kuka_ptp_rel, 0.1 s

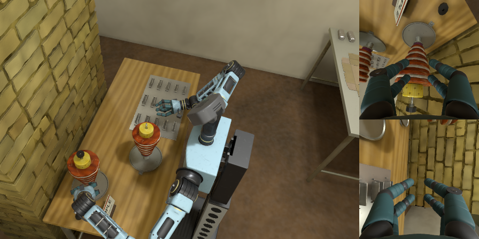R joints 37 114 -93 136 -108 -40 172, 376 -306 182, 87 46 -18, 16 8 98, 19, tips 19 -18 131, 19 18 131, -19 18 131, -19 -17 131. L joints 26 75 -14 106 102 -74 -119, 498 314 248, 37 -51 -77, 76 65 -7, 37, tips 19 26 131, 19 -27 131, -19 -26 131, -19 27 131. Torso joints 713. Base. Camera 41 766 1531, 11 -61 -78, -95 -30 10

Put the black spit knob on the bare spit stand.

R: GRIP(19.3)
L: PTP_REL {A1 2.45, A2 -2.80, A3 -3.43, A4 -3.30, A5 -4.25, A6 -2.45, A7 -0.37}
L: GRIP(34.6)
L: SET_thumb({thumb_x 0.0, thumb_y 4.7, thumb_z 0.7})
L: SET_index({index_x 0.0, index_y -6.1, index_z 2.5})
L: SET_middle({middle_x 0.0, middle_y -7.1, middle_z 1.5})
L: SET_ring({ring_x 0.0, ring_y 7.1, ring_z 1.5})
